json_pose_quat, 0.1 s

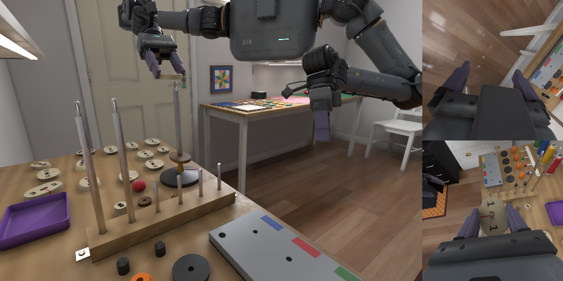R 480 -156 296, 38 65 -66, 86 -50 0, 55. L 330 224 123, 31 18 -93, 95 -10 30, 94. Base. Camera 962 201 297, -85 -42 -31, -44 90 -2
{"right": {"position": [0.480, -0.156, 0.296], "rotation": [0.205, -0.791, -0.454, -0.356], "gripper": 0.055}, "left": {"position": [0.330, 0.224, 0.123], "rotation": [0.042, 0.720, 0.669, 0.178], "gripper": 0.094}, "base": [0.000, 0.000, 0.000]}

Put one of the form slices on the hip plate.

{"right": {"position": [0.491, -0.136, 0.296], "rotation": [0.205, -0.790, -0.454, -0.357], "gripper": 0.051}, "left": {"position": [0.329, 0.224, 0.122], "rotation": [0.042, 0.721, 0.669, 0.177]}}
